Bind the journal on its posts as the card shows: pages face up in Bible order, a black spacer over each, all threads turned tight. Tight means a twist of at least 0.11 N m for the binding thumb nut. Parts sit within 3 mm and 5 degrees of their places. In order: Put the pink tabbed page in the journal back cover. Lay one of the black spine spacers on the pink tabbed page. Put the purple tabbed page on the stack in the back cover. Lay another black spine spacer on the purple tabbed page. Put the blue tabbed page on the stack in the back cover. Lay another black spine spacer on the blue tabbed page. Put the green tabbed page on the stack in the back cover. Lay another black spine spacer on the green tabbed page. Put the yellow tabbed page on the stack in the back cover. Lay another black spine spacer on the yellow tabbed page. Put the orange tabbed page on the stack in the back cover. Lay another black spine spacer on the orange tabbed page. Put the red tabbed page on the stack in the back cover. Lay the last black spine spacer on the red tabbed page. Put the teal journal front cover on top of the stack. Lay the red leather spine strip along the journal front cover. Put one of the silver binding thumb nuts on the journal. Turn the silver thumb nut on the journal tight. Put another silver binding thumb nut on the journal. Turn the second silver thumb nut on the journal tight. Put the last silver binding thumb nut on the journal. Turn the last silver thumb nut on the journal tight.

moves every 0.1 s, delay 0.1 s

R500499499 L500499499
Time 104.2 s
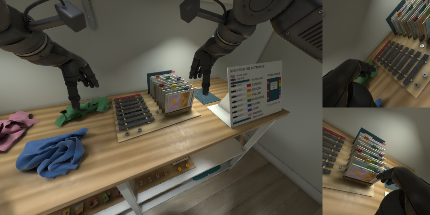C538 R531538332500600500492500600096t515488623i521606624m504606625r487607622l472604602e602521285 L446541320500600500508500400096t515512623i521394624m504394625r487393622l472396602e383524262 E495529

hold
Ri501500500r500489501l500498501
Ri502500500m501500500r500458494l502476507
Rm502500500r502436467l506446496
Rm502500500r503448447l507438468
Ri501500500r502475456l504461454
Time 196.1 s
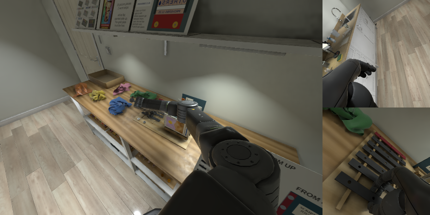C538 R479649409499600500556500583018t515531624i524563625m507563625r489542556l478542551e531584348 L381569216500600500596500471096t515512623i521394624m504394625r487393622l472396602e397554138 E457539

R502469501500497499500
R503457501499494499500
R504447501499491498500
R506443500499488498500e520474507
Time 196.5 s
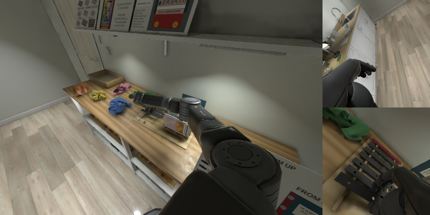C539 R479636410500600500551500586018t515531624i524563625m507563625r489542556l478542551e536578350 L381569216500600500596500471096t515512623i521394624m504394625r487393622l472396602e397554137 E457539

R510441498499484498500e526472506
R516444495499482497500
R524448490499481498500
R532454485499481499500
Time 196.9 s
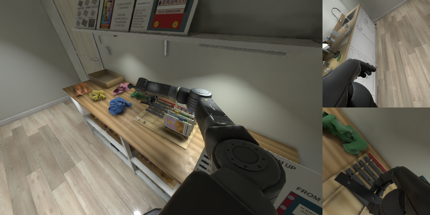C539 R483616409504600499534499594018t515531624i524563625m507563625r489542556l478542551e545570351 L381569216500600500596500471096t515512623i521394624m504394625r487393622l472396602e397554138 E457539

R540462480499481500500
R545469477499481500500
R549477474499482500500
R550484473499483501500
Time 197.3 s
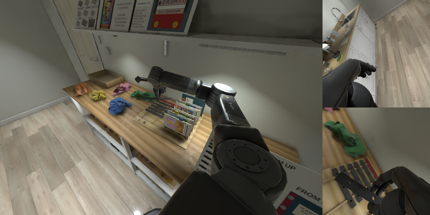C539 R498600401505600500509500600018t515531624i524563625m507563625r489542556l478542551e566563347 L381569216500600500596500471096t515512623i521394624m504394625r487393622l472396602e397554138 E457539

R551489471499484502500
R551492471499485502500
R551496471499485502500
R550498471499486503500e552480442
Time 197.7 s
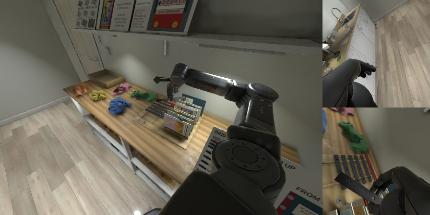C538 R518594390503600501486500599018t515531624i524563625m507563625r489542556l478542551e591556332 L381569216500600500596500471096t515512623i521394624m504394625r487393622l472396602e396554138 E457539

R551501471499486503500e544481438
R551503472499486502500e538486436
R552506474499486502500
R551508475499486502500
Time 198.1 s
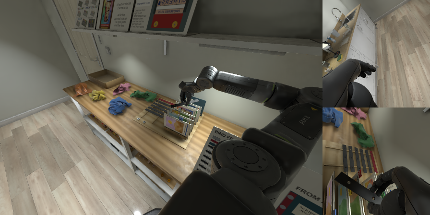C538 R538595378500600501466499594018t515531624i524563625m507563625r489542556l478542551e610549308 L381569216500600500596500471096t515512623i521394624m504394625r487393622l472396602e396554138 E457539

R552513477499485502500
R551517479500484501500e512506449
R549523482500483500500e508515460
R547528486500483500500e505521471
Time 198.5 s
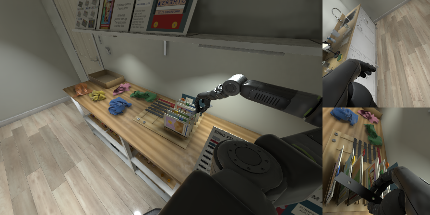C538 R559600369498600500448499585018t515531624i524563625m507563625r489542556l478542551e617547285 L381569217500600500596500471096t515512623i521394624m504394625r487393622l472396602e396554138 E457539

R543536491499483499500e503523482
R538542496500484499500
R530547501500485498500
R523548504500487498500
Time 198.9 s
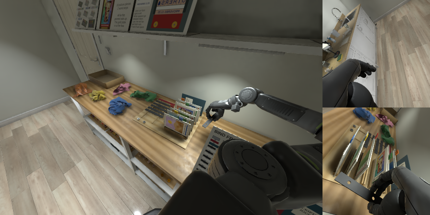C538 R577613364498600499430499571018t515531624i524563625m507563625r489542556l478542551e618556277 L381569217500600500596500471096t515512623i521394624m504394625r487393622l472396602e396554139 E457539

R516544504500490498500
R510536503500494498500
R505525502500497499500
R501515501
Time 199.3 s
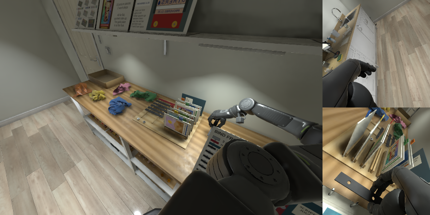C538 R584631365499600499420500561018t515531624i524563625m507563625r489542556l478542551e618564280 L381569217500600500596500471096t515512623i521394624m504394625r487393622l472396602e395554138 E457539

R499506500501499499500
hold
R499499500
hold
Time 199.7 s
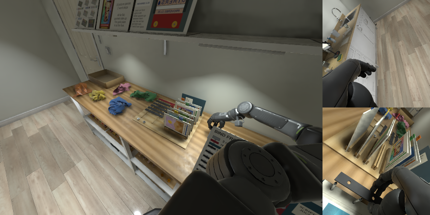C538 R585635366500600500419500559018t515531624i524563625m507563625r489542556l478542551e617565282 L381569217500600500596500471096t515512623i521394624m504394625r487393622l472396602e396554138 E457539

hold
hold
hold
R497499501t502511497i499494498m499495499r500501500
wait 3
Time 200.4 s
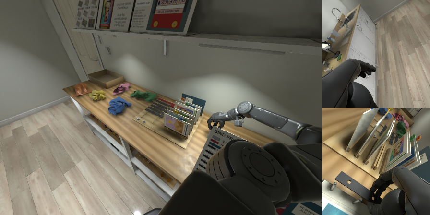C538 R585635366500600500419500559018t516530624i524563625m506563626r490543556l478542551e617565282 L381569217500600500596500471096t515512623i521394624m504394625r487393622l472396602e396554138 E457539

hold
Re501488502
Re501480506 Le502499498
Re501477507
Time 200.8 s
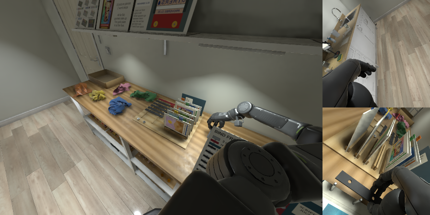C538 R585635366500600500419500559018t516530624i524563625m506563626r490543556l478542551e618561283 L381568217500600500596500471096t515512623i521394624m504394625r487393622l472396602e395554139 E457539

Re499478507
hold
hold
hold
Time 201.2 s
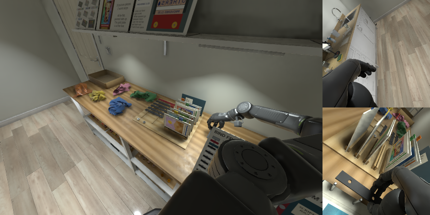C538 R585636366500600500419501559018t516530624i524563625m506563626r490543556l478542551e617556285 L381569217500600500596500471096t515512623i521394624m504394625r487393622l472396602e396554138 E457539

Rt500511497m500495498
hold
hold
R498500497
